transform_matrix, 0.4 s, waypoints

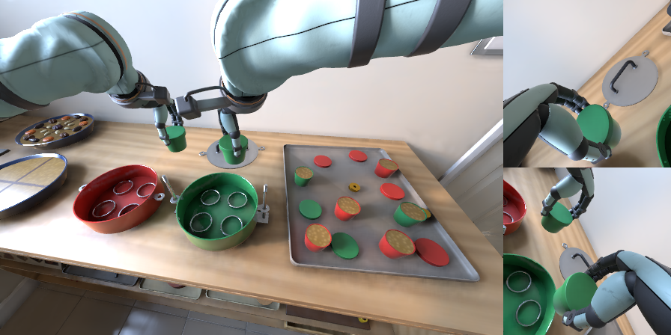R 502 69 214, 0 -1 -100, 91 41 0, 52, tips 13 7 104, 17 72 105, 4 73 105. L 558 221 197, 0 0 -100, -100 -1 0, 53, tips 12 -7 105, 18 -72 105, 4 -73 105. Base. Head 4 29. Camera 216 8 416, 72 6 -69, 7 -100 -2
right matrix: -0.406 0.914 0.002 0.502 0.914 0.406 -0.006 0.069 -0.007 0.000 -1.000 0.214; gripper: 0.052; thumb: 0.013 0.007 0.104; index: 0.017 0.072 0.105; middle: 0.004 0.073 0.105
left matrix: 0.015 -1.000 -0.002 0.558 -1.000 -0.015 -0.001 0.221 0.001 0.002 -1.000 0.197; gripper: 0.053; thumb: 0.012 -0.007 0.105; index: 0.018 -0.072 0.105; middle: 0.004 -0.073 0.105
base: 0.000 0.000 0.000
head: 0.068 0.504

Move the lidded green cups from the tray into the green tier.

right matrix: -0.573 0.819 0.002 0.502 0.819 0.573 0.000 0.069 -0.001 0.001 -1.000 0.124; gripper: 0.039; thumb: 0.014 0.024 0.103; index: 0.017 0.061 0.104; middle: 0.003 0.066 0.104
left matrix: 0.014 -1.000 -0.003 0.559 -1.000 -0.014 -0.007 0.220 0.007 0.003 -1.000 0.197; gripper: 0.038; thumb: 0.013 -0.024 0.103; index: 0.017 -0.062 0.104; middle: 0.003 -0.065 0.104
head: 0.068 0.506
